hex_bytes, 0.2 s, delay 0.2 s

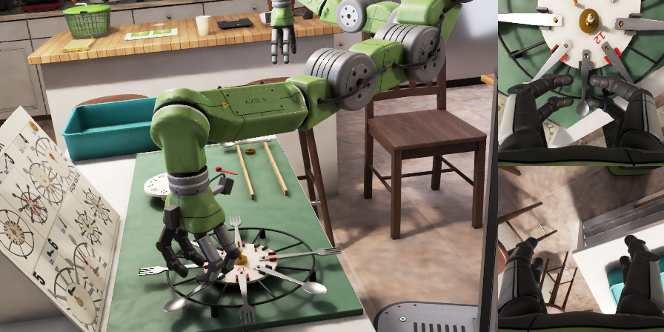R 83 377 1883, 0 100 0, -23 0 -97, 126, tips 18 -74 147, 18 74 147, -18 74 147, -18 -74 147. L -115 492 795, 0 100 0, 77 0 -63, 21, tips 18 19 131, 18 -18 131, -18 -19 131, -18 19 131. Base. Camera 1362, -3 37 93, 100 8 0

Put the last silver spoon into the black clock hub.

8007F8803800800800000800800800800800800800800800800800800A3F65E7BF80A8078D2D56800800800800800800800800800800800800800800800
